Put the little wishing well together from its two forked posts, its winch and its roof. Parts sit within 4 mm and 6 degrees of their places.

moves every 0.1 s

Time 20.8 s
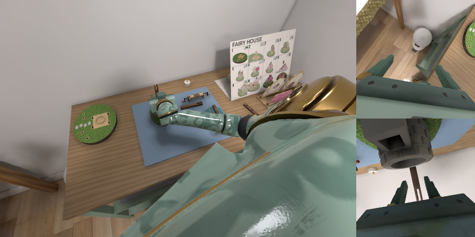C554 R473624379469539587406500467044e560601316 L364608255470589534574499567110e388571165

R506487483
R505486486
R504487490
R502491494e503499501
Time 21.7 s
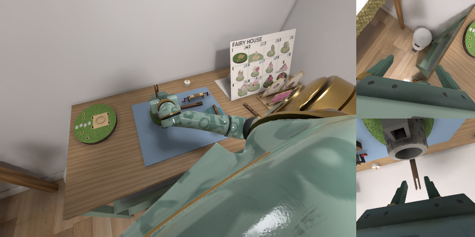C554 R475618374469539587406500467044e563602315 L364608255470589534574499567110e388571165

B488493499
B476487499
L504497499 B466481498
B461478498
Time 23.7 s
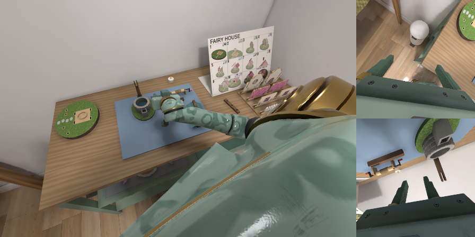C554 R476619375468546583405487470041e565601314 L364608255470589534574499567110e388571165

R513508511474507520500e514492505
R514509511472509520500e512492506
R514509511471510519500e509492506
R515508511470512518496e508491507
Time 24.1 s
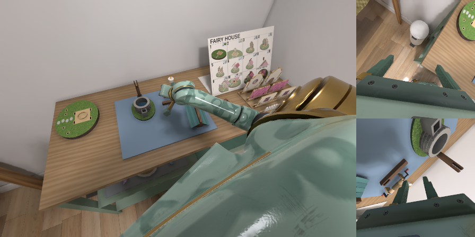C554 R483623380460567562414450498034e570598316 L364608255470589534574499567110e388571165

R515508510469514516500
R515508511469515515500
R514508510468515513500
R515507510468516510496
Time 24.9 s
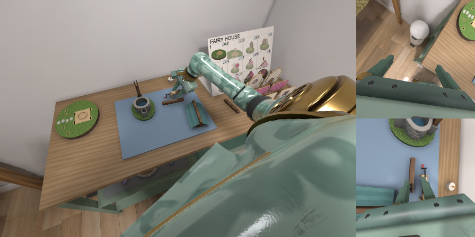C554 R495630389455589509452467581030e567590327 L364608255470589534574499567110e388571165

R515505509470518500500
R513504508474516498500
R509503505481512498500
R506502503488507498500
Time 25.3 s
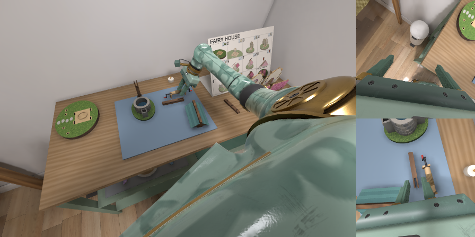C554 R500632392456589488470498595030e561584335 L364608255470589534574499568110e388571165

R503501501494503499500
hold
hold
R498505498501500500500
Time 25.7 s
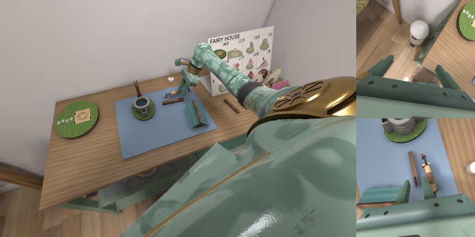C554 R500632392456589486471501596030e559583336 L364608255470589534574499568110e388571165

R496511496
R492519495
R489524494501501500500
R488525494
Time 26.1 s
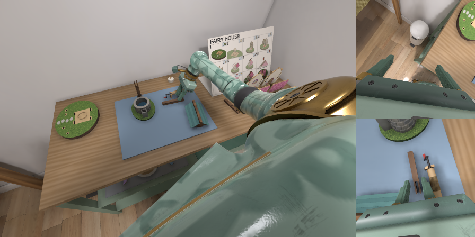C554 R497641390456589487472500596030e557586334 L364608255470589534574499568110e388571165

R490521496
R493514497
R496508499
hold
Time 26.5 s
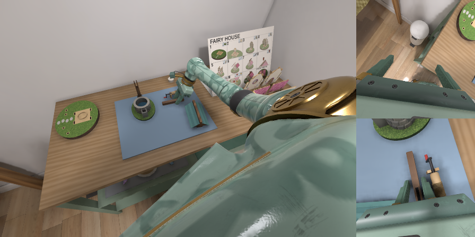C554 R494646389456589487472500596030e553589333 L364608255470589534574499567110e388571165

hold
R500500499500500500470
hold
R500500500
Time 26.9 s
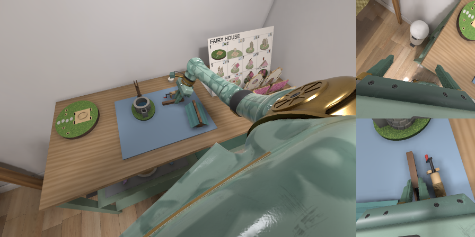C554 R494646389456589487472500596015e553589333 L364608255470589534574499568110e388571165

hold
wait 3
R500496500
R500490500501499500500
R498482499504497501500
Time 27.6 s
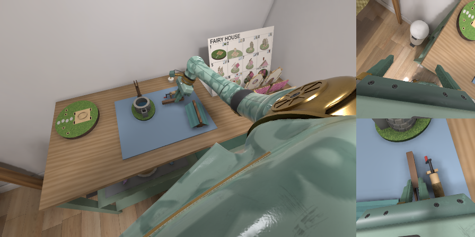C554 R494644389456589487472500596015e554588333 L364608255470589534574499568110e388571165

R494478496508495501500
R488477492515490502500
R484479489522485502500e515509488
R480480487527482501500
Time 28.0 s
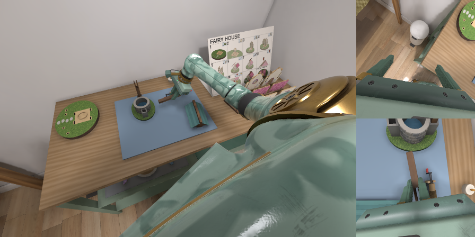C554 R488634386455589503456475586015e560590330 L364608255470589534574499567110e388571165

R478482486529481499500
R477483486530480497500
R477483486530481495500
R478482486530481493500
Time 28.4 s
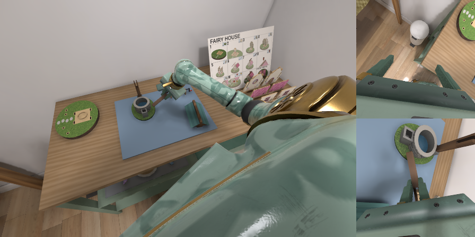C554 R480628381456586526436449558015e563593326 L364607255470589534574499568110e388571165

R479481486529482492500
R479481486530483490500
R479482486529484488500
R478481485529485486500
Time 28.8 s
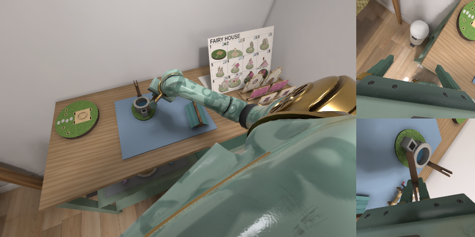C554 R470619374458574553416446509015e561596324 L364607255470589534574499568110e388571165

R479481486529486484500
R479481486529488482500
R480481486528489481500
R480483485526491480500
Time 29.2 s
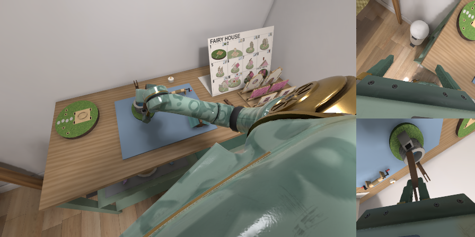C554 R461611368465557574407474476015e552598324 L364608255470589534574499568110e388571165

R482486486523492482500e476501501
R486494489518494485500e483499502
R491502493512496490500
R496507497506498495500
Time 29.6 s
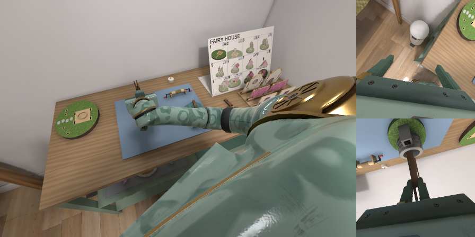C554 R456610364469546583406498466015e544599324 L364608255470589534574499568110e388571165

R499508499
hold
hold
hold
R500502501
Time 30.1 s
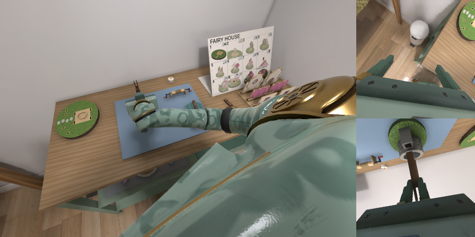C554 R455612364469545584406500465015e544599323 L364608255470589534574499568110e388571165

R500504501500501500500
R500507502499501499500
R500508502
R500509501
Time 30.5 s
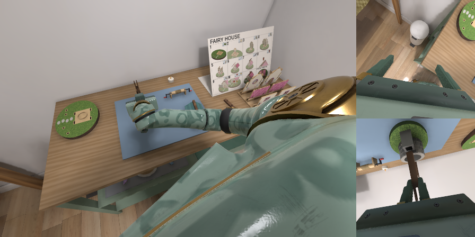C554 R455614365470546583406501466015e544599323 L364608255470589534574499568110e388571165

R500509500
R500508500
R500506500
R501505500
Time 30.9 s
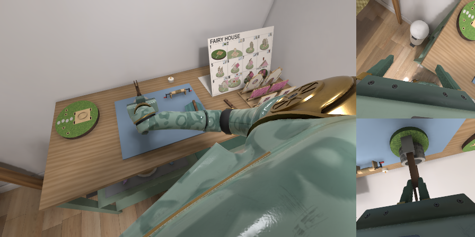C554 R455618365470546583406500466015e544600323 L364608255470589534574499568110e388571165

R501503500
R500502500
hold
hold
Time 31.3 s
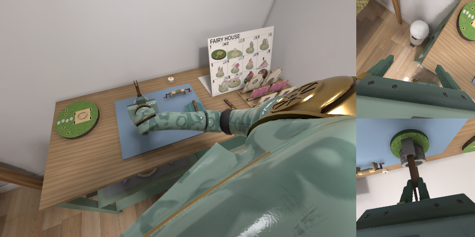C554 R455619365470546583406500466015e544600322 L364608255470589534574499568110e388571165

hold
R500501499
R501504499
R501507500e500499502
R501508500e500499502
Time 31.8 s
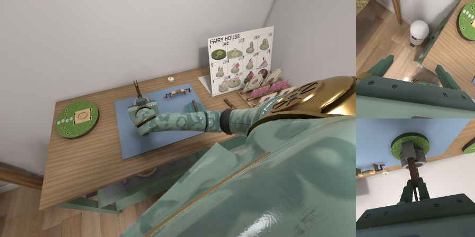C554 R455621365470546583406500466015e544600323 L364608255470589534574499567110e388571165

R500507500
R500504500500500500529
hold
hold
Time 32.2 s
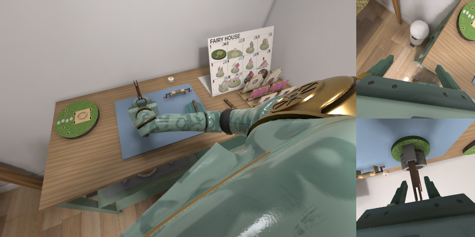C554 R455623365470546583406500466044e544600323 L364608255470589534574499567110e388571165

hold
hold
hold
hold
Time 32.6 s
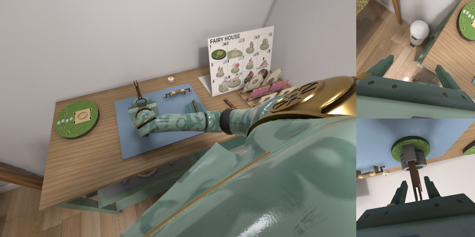C554 R455623365470546583406500466044e544600323 L364608255470589534574499568110e388571165

hold
hold
R502498496
R504494492
R508489486500500498500
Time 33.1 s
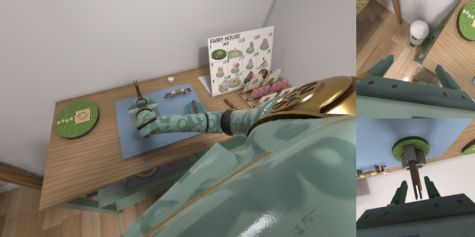C554 R456622363470546583406500466044e545600322 L364608255470589534574499568110e388571165

R513485484500499496500
R522483487500496489500
R530484494499493482500e519492508
R537486505498490475500e523484516
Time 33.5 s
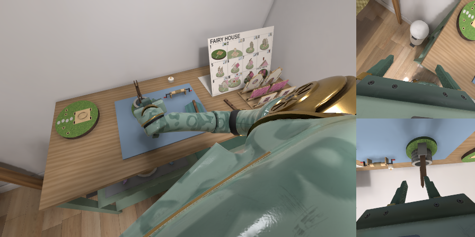C554 R466615358473553581411517458044e551600322 L364608255470589534574499567110e388571165

R541490513497488470500e526478520
R540493519496486468500e526473523
R537497521495484468500
R533502525494482469500
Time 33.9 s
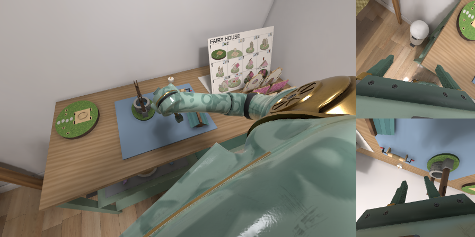C554 R480613365482566573434547442044e562589331 L364608255470589534574499567110e388571165

R529505527493482470500
R525509530492481471500
R521513533492480472500
R517517536491478473500
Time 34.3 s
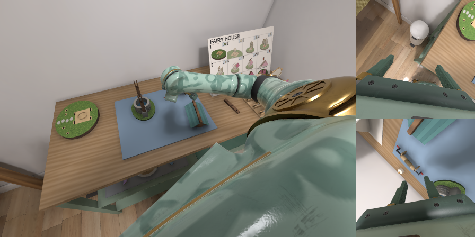C554 R492618379495580560482559421044e567577338 L364608255470589534574499567110e388571165

R513520537489478475500
R510522537489478477500
R506521535490480480500
R503517527493485485500
